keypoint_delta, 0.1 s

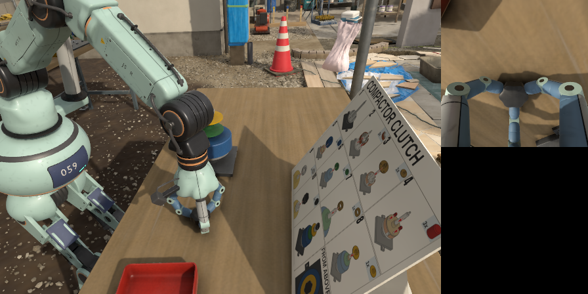R -74 474 473, 0 100 -1, -25 1 97, 37, tips 0 -28 132, 22 13 132, -22 12 132. Base. Camera 480, -3 52 85, 100 6 0

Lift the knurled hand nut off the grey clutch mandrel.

R500500500497500514504500486t500501500i498499499m502499499
